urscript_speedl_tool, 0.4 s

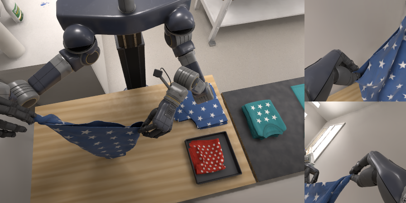R -276 386 128, 78 60 -19, 58 -80 -14, 0, tips 15 41 125, 22 52 126, 9 53 127, -13 47 122, -28 49 109. L -27 617 160, -67 68 -28, 0 38 93, 0, tips 15 -41 124, 22 -51 126, 4 -47 125, -13 -47 122, -28 -49 110. Base. Camera 1852, 1 92 40, 100 -1 0

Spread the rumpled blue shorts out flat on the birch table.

speedl(in_tool([-0.040, -0.039, 0.013, 0.09, -0.35, 0.29]), a=5) # right
rq_move(255) # right
set_thumb([0.000, 0.000, 0.000]) # right
set_index([0.000, 0.000, 0.000]) # right
set_middle([0.000, 0.000, 0.000]) # right
set_ring([0.000, 0.000, 0.000]) # right
set_little([0.000, 0.000, 0.000]) # right
speedl(in_tool([0.000, -0.029, -0.099, 0.15, -0.38, 0.22]), a=5) # left
rq_move(253) # left
set_thumb([0.000, 0.000, 0.000]) # left
set_index([0.000, 0.000, 0.000]) # left
set_middle([0.000, 0.000, 0.000]) # left
set_ring([0.000, 0.000, 0.000]) # left
set_little([0.000, 0.000, 0.000]) # left
set_base([0.000, 0.000, 0.000])
